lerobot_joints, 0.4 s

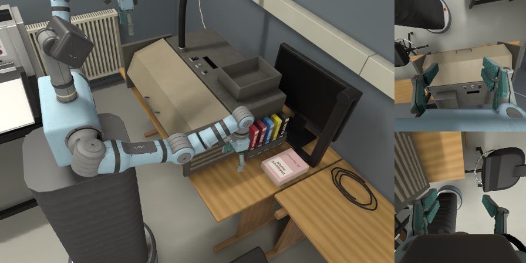R joints 70 0 45 0 -115 0, 553 -213 1126, 0 0 -100, 0 -100 0, 94. L joints -2 146 84 146 -93 -4, 316 408 1403, 1 0 -100, 1 100 0, 92. Torso joints 490. Camera 75 -864 2112, 29 62 -73, 92 -38 5
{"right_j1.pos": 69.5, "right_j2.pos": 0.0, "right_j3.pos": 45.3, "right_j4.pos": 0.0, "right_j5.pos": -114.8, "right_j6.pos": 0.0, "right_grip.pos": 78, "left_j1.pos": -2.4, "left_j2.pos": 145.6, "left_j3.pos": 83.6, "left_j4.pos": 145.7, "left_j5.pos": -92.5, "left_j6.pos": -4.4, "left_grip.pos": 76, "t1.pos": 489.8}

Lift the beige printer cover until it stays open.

{"right_j1.pos": 71.8, "right_j2.pos": 0.2, "right_j3.pos": 38.9, "right_j4.pos": 0.0, "right_j5.pos": -110.3, "right_j6.pos": -0.2, "right_grip.pos": 30, "left_j1.pos": 0.6, "left_j2.pos": 132.0, "left_j3.pos": 93.1, "left_j4.pos": 133.6, "left_j5.pos": -85.7, "left_j6.pos": -7.7, "left_grip.pos": 28, "t1.pos": 489.8}
